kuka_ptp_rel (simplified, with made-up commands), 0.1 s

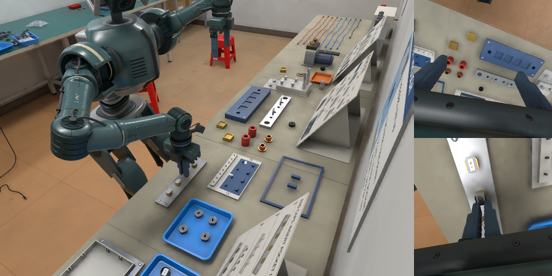R joints 87 57 -107 123 -101 75 -16, 362 -221 42, -1 0 -100, 99 -13 -1, 6. L joints 118 48 -85 117 119 -103 74, 344 172 322, 0 0 -100, 0 100 0, 110. Torso joints 370. Base. Camera 740 -846 725, -33 73 -60, 92 40 -3

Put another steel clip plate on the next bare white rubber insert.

R: GRIP(7.4)
